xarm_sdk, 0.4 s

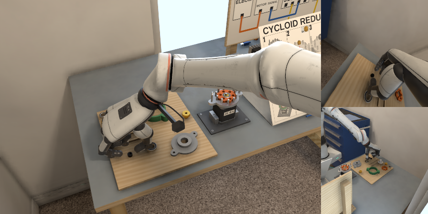R 595 169 16, 12 -4 -99, 31 95 0, 17, tips 24 40 154, 24 94 157, 9 62 105, -14 57 94, -30 55 85. Camera 107 315 635, 65 -35 -67, -53 -85 -7
arm.set_servo_cartesian([595.1, 169.4, 15.9, 180.0, 7.5, 162.2])
arm.set_gripper_position(104)
arm.move_thumb(23.9, 39.8, 154.4)
arm.move_index(24.1, 93.7, 156.9)
arm.move_middle(9.2, 61.7, 104.9)
arm.move_ring(-13.8, 56.9, 93.8)
arm.move_little(-30.5, 55.3, 84.8)

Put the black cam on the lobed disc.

arm.set_servo_cartesian([594.1, 168.9, 20.3, 179.9, 5.2, 139.1])
arm.set_gripper_position(103)
arm.move_thumb(24.0, 39.7, 154.5)
arm.move_index(23.7, 93.8, 156.8)
arm.move_middle(8.4, 62.1, 104.4)
arm.move_ring(-13.8, 57.0, 93.9)
arm.move_little(-30.3, 55.3, 84.2)
